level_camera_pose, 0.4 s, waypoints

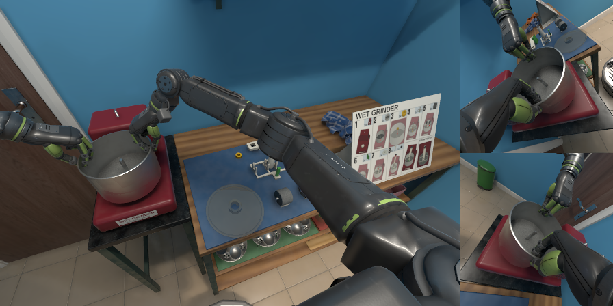R -239 412 429, 0 100 0, -99 0 -12, 0, tips 15 41 124, 23 51 124, 6 54 125, -10 43 56, -22 42 51. L -422 412 369, 0 100 0, -85 0 -53, 0, tips 14 -42 123, 23 -51 124, 6 -56 125, -10 -43 56, -22 -42 51. Base. Head -21 45. Camera 626, 0 71 70, 100 0 0
R440603357500600500401500488000t500500500i500500500m500500500r500500500l500500500 L394603342500600500415500447000t500500500i500500500m500500500r500500500l500500500 B500500500 E500500

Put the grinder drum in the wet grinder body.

R440606357500600500401500488000t511551460i495479488m497469476 L395606342499600500415499447000t513451461i494524486m498527481r500501500l501501501 E501500
